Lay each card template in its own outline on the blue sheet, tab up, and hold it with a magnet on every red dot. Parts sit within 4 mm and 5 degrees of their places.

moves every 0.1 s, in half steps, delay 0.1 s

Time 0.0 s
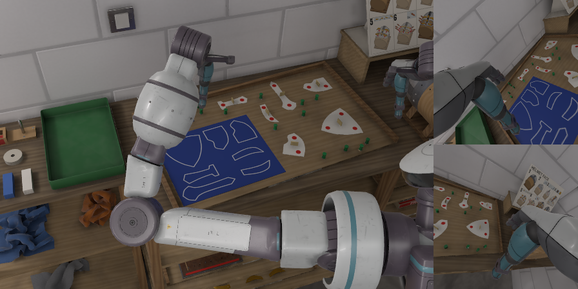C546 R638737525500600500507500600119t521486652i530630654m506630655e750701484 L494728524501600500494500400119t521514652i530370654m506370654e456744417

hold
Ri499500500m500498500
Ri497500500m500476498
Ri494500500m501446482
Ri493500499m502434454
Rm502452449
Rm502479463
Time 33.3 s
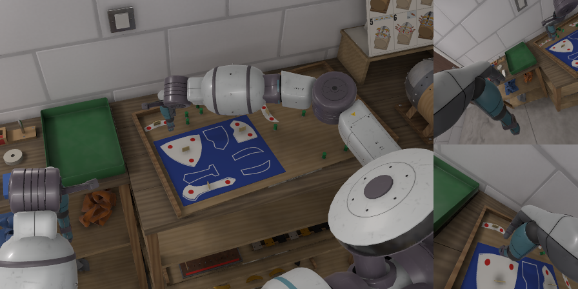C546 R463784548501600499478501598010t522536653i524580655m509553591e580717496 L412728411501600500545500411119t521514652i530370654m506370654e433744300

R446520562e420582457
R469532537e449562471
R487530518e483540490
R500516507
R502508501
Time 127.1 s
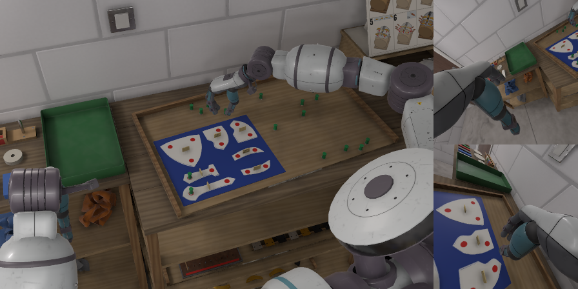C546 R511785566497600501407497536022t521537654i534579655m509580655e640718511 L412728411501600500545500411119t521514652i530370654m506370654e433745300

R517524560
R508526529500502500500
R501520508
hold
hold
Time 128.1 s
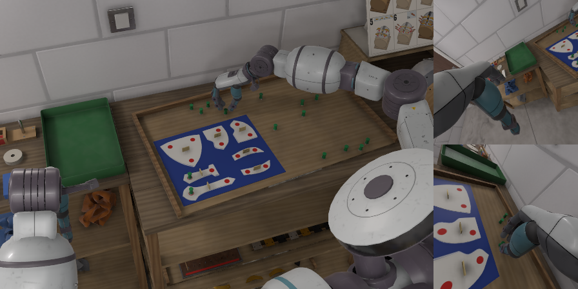C546 R514793576497600501407497537013t522542654i534576655m509575655e638725513 L412728411501600500545500411119t521514652i530370654m506370654e433745300

R500514500t500506500i500495500m500494500
R500508500t500506500i500495500m500494500
Rt500501499m500499499
Rt500503498i500499499m500499498
hold
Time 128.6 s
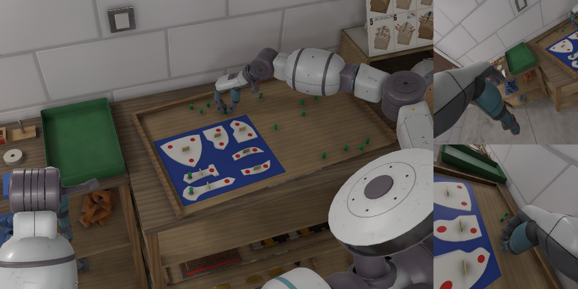C546 R514795576497600501407497537004t522546654i534571655m509570655e638727513 L413728411501600500545500411119t521514652i530370654m506370654e433745300

hold
Rm500498500
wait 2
R500482500e500482497
R499460494
R499438472
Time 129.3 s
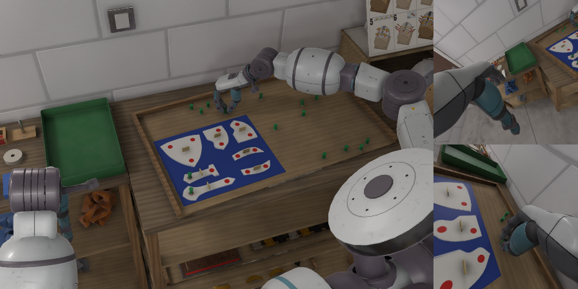C546 R514793576497600501407497537004t522547653i534572654m509570655e638726513 L412728411501600500545500411119t521514652i530370654m506370654e433745300

R501438443
R501454416e537448488
R502480401e535448487
R501496393
R501498393
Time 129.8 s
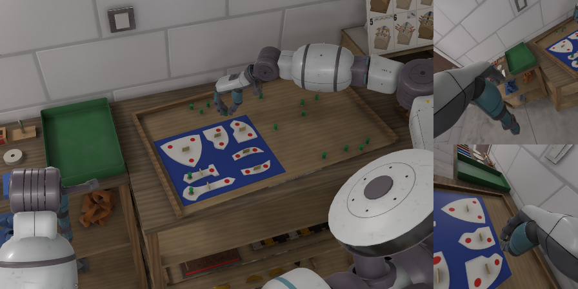C546 R514782557497600502407497537004t522547653i534572654m509570655e645714510 L413728411501600500545500411119t521514652i530370654m506370654e433745300

R501502393
R499500392e517464488
R499500392e511458486
R499500392
R501502393
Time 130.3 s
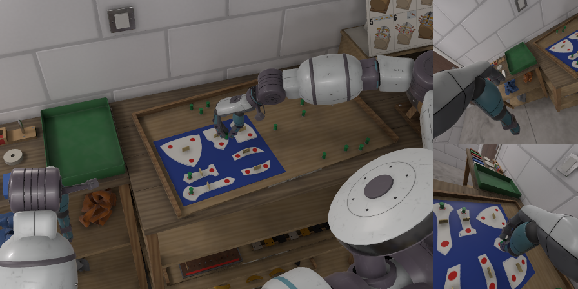C546 R514782529497600502407496537004t522547653i534572654m509570655e651704507 L413728411501600500545500411119t521514652i530370654m506370654e433745300

R501502393e507504500
R501504393e502512504
R502514398e493504502
R500534417
R500554437
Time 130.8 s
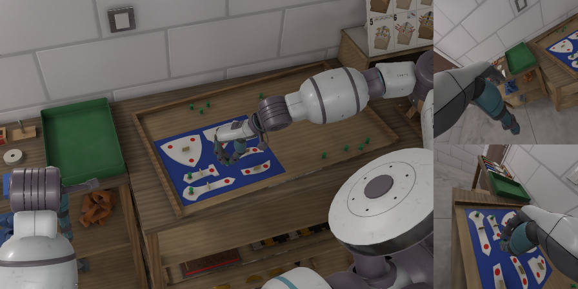C546 R514784502497600502407496537004t522547653i534572654m509570655e652703506 L413728411501600500545500411119t521514652i530370654m506370654e433745300

R500558467
R500546487
R501526498e495510504
hold
hold
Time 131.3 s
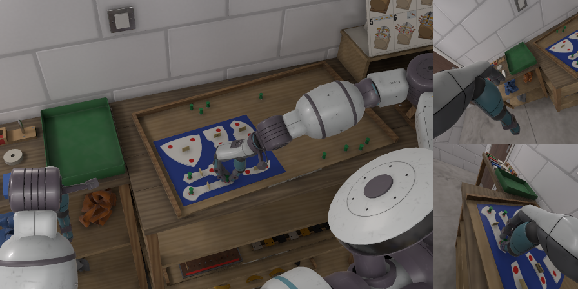C546 R514795496497600501407497537003t522547653i534572654m509570655e648708509 L413728411501600500545500411119t521514652i530370654m506370654e433745300

hold
Rt500502500
Rt500501500i500499500m500499500
R499502502500498500500t500500499i500501500m500501500
Rt500499500
Ri500502500m500502500
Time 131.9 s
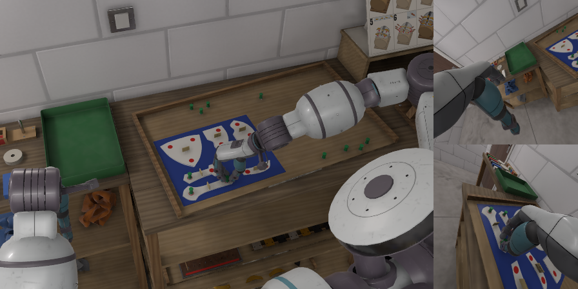C546 R514795496497600501407497537004t522546653i534572655m509570655e648708508 L413728411501600500545500411119t521514652i530370654m506370654e433745300

R502498501t500499500m500502500
R500494500500502500500t500497500i500503500m500504500
R500488500t500493500i500507500m500508500
R500480500t500492500
R502470504i499504500
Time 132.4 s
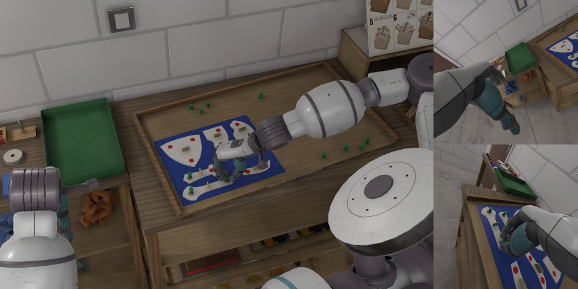C546 R514794496497600501407497537013t522543653i534576655m509575655e649707508 L412728411501600500545500411119t521514652i530370654m506370654e433745300

R513462520i499500500
R528458539500504500500e537480488
R546468565500510500500e557488488
R558484582500516500500e564498488
R567496594500520500500e566510490
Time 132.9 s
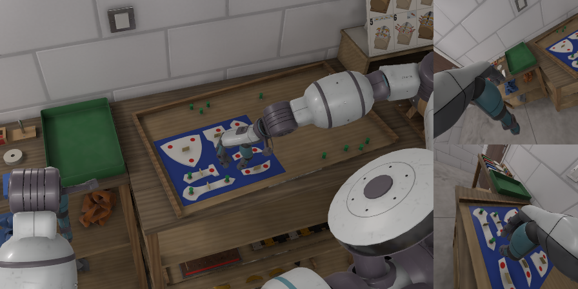C546 R519785503497600501408497540022t522537653i534579655m509580655e656704506 L412728411501600500545500411119t521514652i530370654m506370654e433745300

R567500594500522500500e561510489
R566500592500524500500e562534494
R566500592501524498500e560548498
R567502594501522498500e552538494
R567500594501522498500e546518489
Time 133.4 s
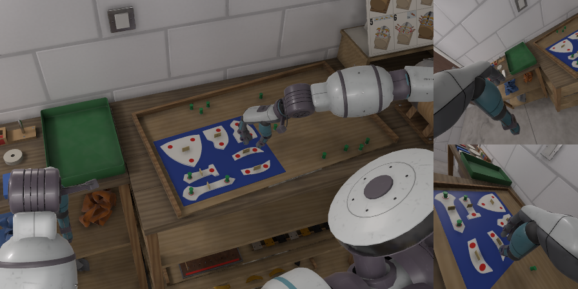C546 R537784527497600502418497557022t522537653i534579655m509580655e673710504 L412728411501600500545500411119t521514652i530370654m506370654e433745300

R566498592501522498500e540508487
R562500590503522500500e536512489
R557510581502518501500e529514492
R548522566500510500500e522514494
R530528540501504498500
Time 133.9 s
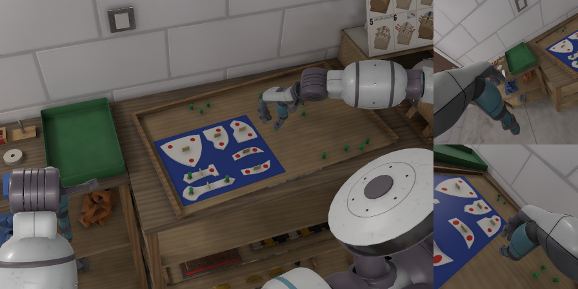C546 R554785551497600502430497572022t522537653i534579655m509580655e684714501 L412728411501600500545500411119t521514652i530370654m506370654e433745300

R512526517
R500514503
hold
hold
R500500500
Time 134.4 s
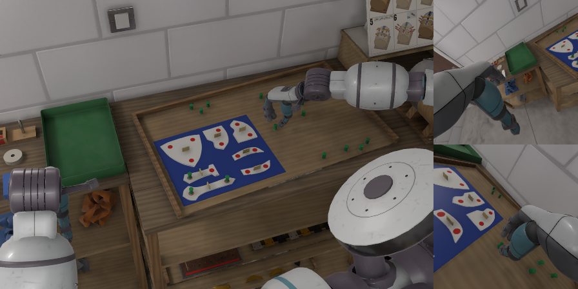C546 R558790556498600503432497573022t522537653i534579655m509580655e685717501 L412728411501600500545500411119t521514652i530370654m506370654e433745300

R500502500t500502500i500499500m500497500
R500510500t500505500i500495500m500494500
R501518498500502500500
R503524500t500505500i500495500m500494500
R502522501t500504500i500495500m500494500
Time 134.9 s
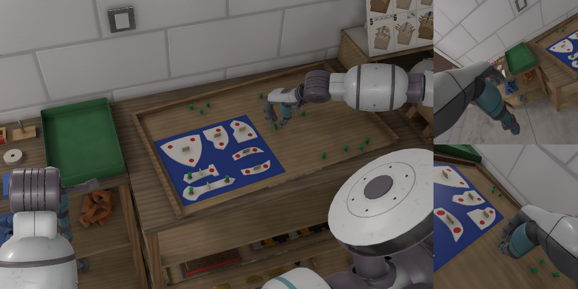C546 R558792556498600503432497573013t522541653i534575655m509574655e685718502 L412728411501600500545500411119t521514652i530370654m506370654e433745300

R500516500t500504500i500495500m500494500
R500510500t500504500i500495500m500494499
Rt499500500m500495499
Rt500501499i500499499m500499499
hold
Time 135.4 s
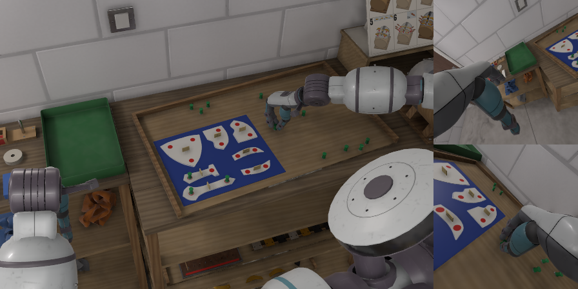C546 R558795556498600503432496573004t522544654i534570655m510567655e685719502 L412728411501600500545500411119t521514652i530370654m506370654e433745300

hold
hold
hold
R498478499
R495456496e502476494
R474438478e487464498
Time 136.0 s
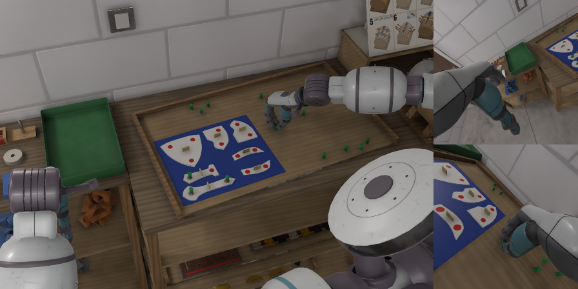C546 R558794556498600503432497573005t522544653i534570654m510568654e685719502 L412728411501600500545500411119t521514652i530370654m506370654e433745300

R450436457500502500500e469464504
R429456438500504500500e449466511
R418482430500506500500e435472516
R413498426500508500500e421472518
R414502425498508499500e417474517
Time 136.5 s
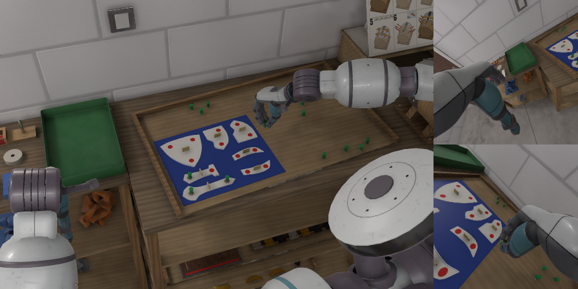C546 R545782544498600503434496575005t522544653i534570654m510568654e676711503 L412728411501600500545500411119t521514652i530370654m506370654e433745300

R414500425500508500500e411478515
R412500424500508500500e408480513
R412500424500508500500e403480509
R414502425500508500500e398482505
R414506425500508500500e398486503
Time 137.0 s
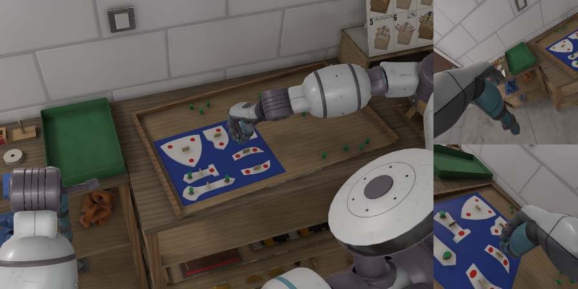C546 R522782525498600503440497580005t522544653i534570654m510568654e652705507 L413728411501600500545500411119t521514652i530370654m506370654e433744300

R417510427500508500500e396490499
R429532438500506500500e407504500
R447556455e423520502
R471560475
R492548491
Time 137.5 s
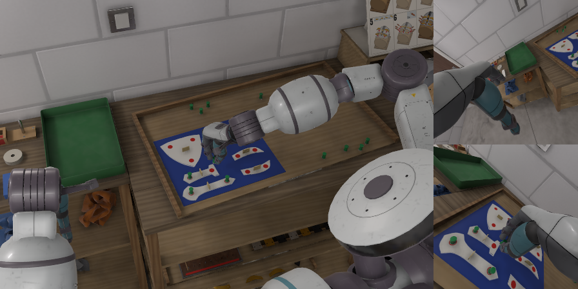C546 R502788508499600503445497583005t522544653i534570654m510568654e627704507 L412728411501600500545500411119t521514652i530370654m506370654e433744300

R501526498
hold
R498500499500502500500
R498500499500502500500
hold
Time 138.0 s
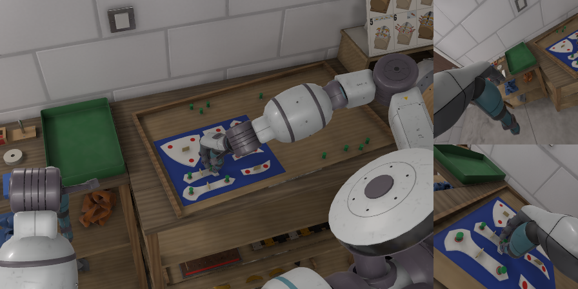C546 R501795507499600503445497584005t522544653i534570654m510568654e625708508 L413728411501600500545500411119t521514652i530370654m506370654e433745300

hold
Rt500501500
R502500501500498500500t500499500i500501500m500501500
hold
Rt500499500i500502500m500502500
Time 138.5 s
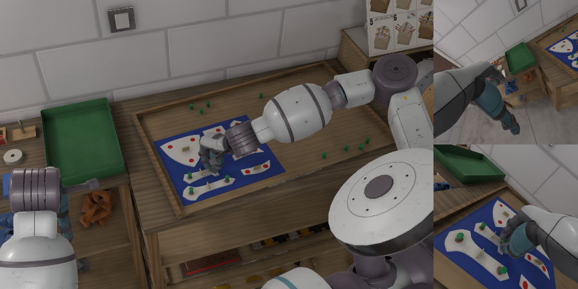C546 R501795507499600503445497584006t522543653i534571654m510568654e625708508 L413728411501600500545500411119t521514652i530370654m506370654e433745300

Rt500498500
R498498499t500497500i500503500m500504500
R498494499t500494500i500506500m500508500
R500488500500502500500i500506500m500509500
R500480500t500497500
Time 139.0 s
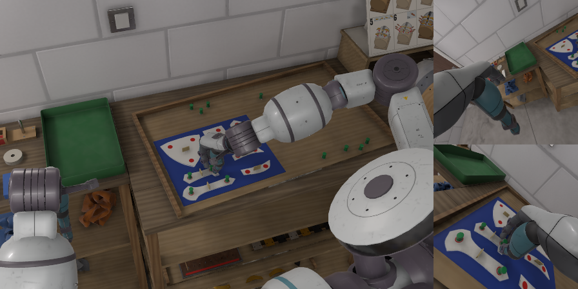C546 R501795507499600503445497583014t522539653i534575654m510573654e625708508 L412728411501600500545500411119t521514652i530370654m506370654e433745300

R500472503e505478494
R500462520
R499458542500498500500
R497468570500496500500
R496486595500496500500e519508505
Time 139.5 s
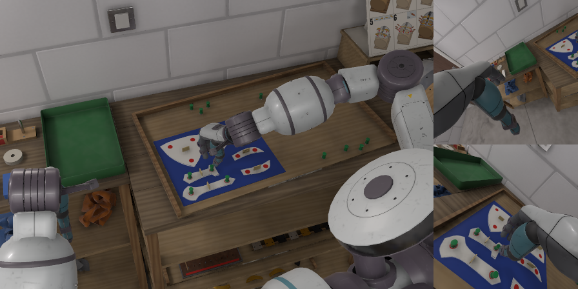C546 R501787511499600503445497584022t522537653i534579654m510579654e627704507 L412728411501600500545500411119t521514652i530370654m506370654e433745300

R496498608500494500500e515516506
R496500608500492500500e510520507
R495500606502492501500e507524508
R495500606502492501500e502524507
R496500608502492501500e497528508
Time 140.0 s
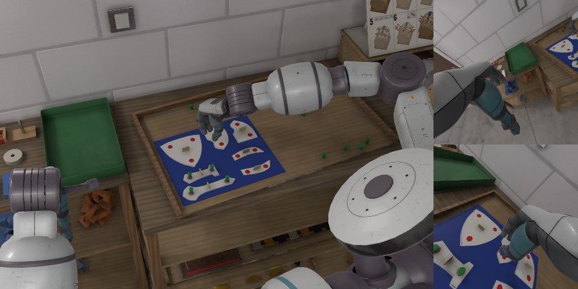C546 R500785537499600503440497580022t522536653i534579654m510579654e630708509 L412728411501600500545500411119t521514652i530370654m506370654e433745300

R496500608502492501500e492526507
R496502605500492503500e485526506
R493498605500492503500
R495502606502494501500
R494504604502494501500
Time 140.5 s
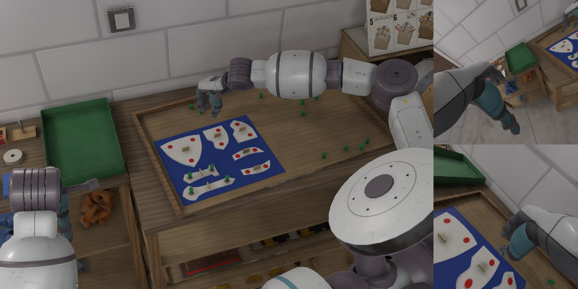C546 R499785565498600502434497575022t522536653i534579654m510579654e627715510 L413728411501600500545500411119t521514652i530370654m506370654e433745300

R495516589e463538502
R495524569502498501500e464532501
R497526540e480524500
R499522514e490516503
R499512502e500504500
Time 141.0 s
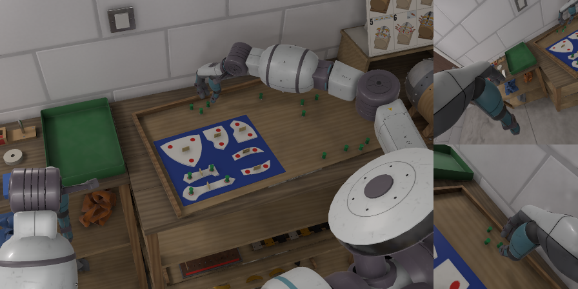C546 R498789585498600502432497573022t522536653i534579654m510580654e618725511 L412728411501600500545500411119t521514652i530370654m506370654e433745300

R500504500
hold
hold
R500510500500498500500t500502500i500499500m500498500
R498518499t500505500i500496500m500495500
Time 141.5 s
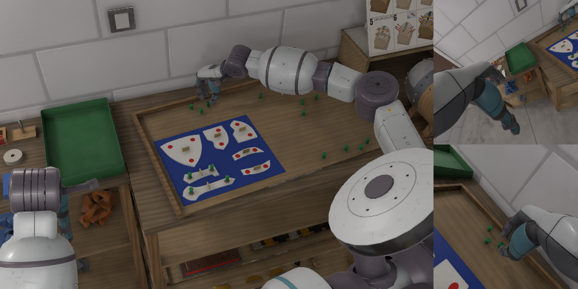C546 R498790586498600503432497573022t522536653i534579654m510579654e618726511 L412728411501600500545500411119t521514652i530370654m506370654e433745300

R498522499
R499518502t500504500i500496500m500495500
R499514502t500504500i500496500m500495500
R500510500t500504500i500496500m500495500
Rt500504500i500496500m500495500
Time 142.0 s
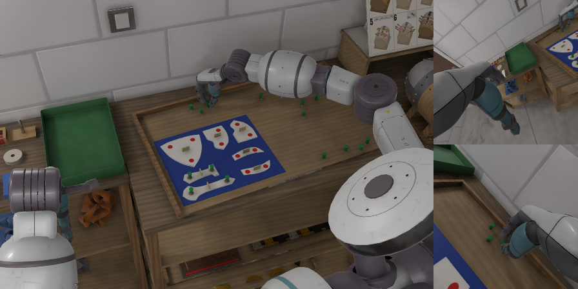C546 R498795586498600502431497573011t522542653i534574654m510573654e617728511 L412728411501600500545500411119t521514652i530370654m506370654e433745300

Rt500504500i500496500m499495500
Rt499500500i499500500m499499500
Rt500501499
hold
hold
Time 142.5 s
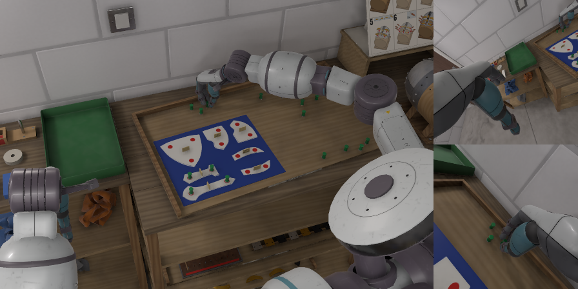C546 R498795586498600503431497573006t522544653i534571655m509569655e618728511 L412728411501600500545500411119t521514652i530370654m506370654e433745300

Rt500501500i500499500
hold
R500498500
R500480500
R496456495
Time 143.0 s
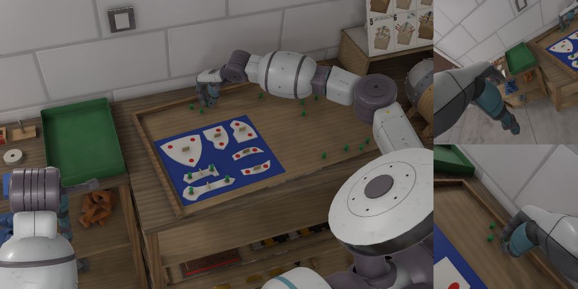C546 R498795586498600502431497573006t522544653i534572655m509569655e618728511 L412728411501600500545500411119t521514652i530370654m506370654e433745300

R483438472e498458493
R468436446
R451456423t499501500
R443482409
R440500404e468472489
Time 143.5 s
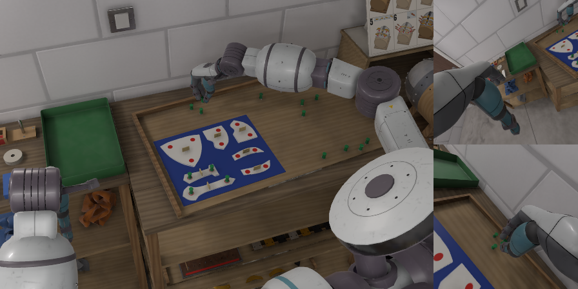C546 R492782576497600503432496573006t522544653i534571655m509569655e616720510 L413728411501600500545500411119t521514652i530370654m506370654e433745300

R441500405
R443500404
R441498402e461482485
R441504405e450480483
R443514406e450486483
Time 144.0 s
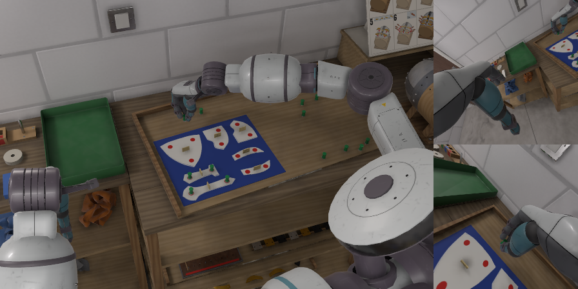C546 R476782551497600503432496573006t521544653i534571655m509569655e608714507 L413728411501600500545500411119t521514652i530370654m506370654e433745300

R452538424
R465556443
R482562471
R494548491e487518500
R501526498
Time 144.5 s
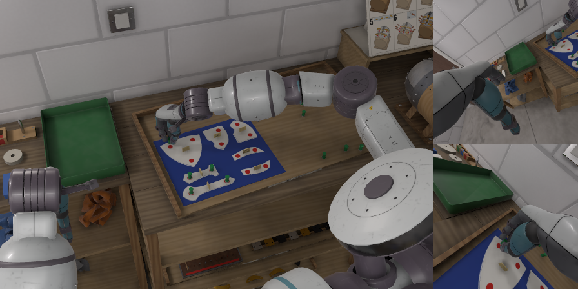C546 R465792534498600503432497573006t521544653i534571655m509569655e598716504 L412728411501600500545500411119t521514652i530370654m506370654e433745300

R501506498500500500500
R500496500t501502499i500498499m500498499
hold
Ri500499500m500499500
Rt500500501i500500501
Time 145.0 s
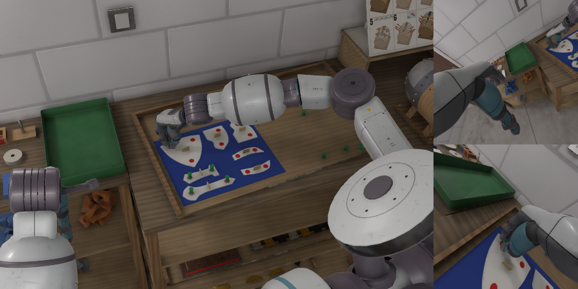C546 R465796533498600503432497573004t521545653i534570654m509569654e598717504 L412728411501600500545500411119t521514652i530370654m506370654e433745300

Rt500499500i500501500m500501500
R500500500500498500500t500499500i500501500m500502500
R500500500t500499500i500502500
Rt500498500i500502500m500502500
R500498500t500496500i500504500m500503500
R500494500500502500500t500493500i500507500m500508500
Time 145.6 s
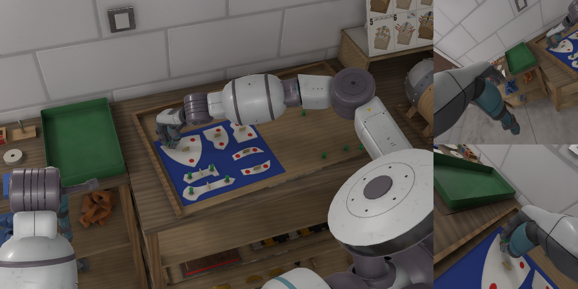C546 R465795533498600502431497572009t521543653i534573655m509571655e598717504 L412728411501600500545500411119t521514652i530370654m506370654e433745300

R500488500
R500480500
R500472503i500501500
R507460520500502500500
R516456542500506500500
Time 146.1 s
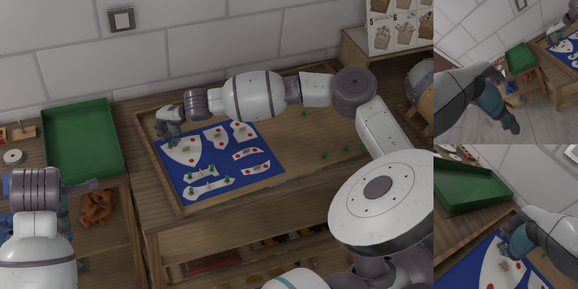C546 R466790534498600503432497573022t521537653i534579655m509579655e598715504 L412728411501600500545500411119t521514652i530370654m506370654e433745300

R526466575500516500500e510486500
R535486597500526500500e503492500
R538496609500532500500
R538502609500534500500
R538500609503534500500
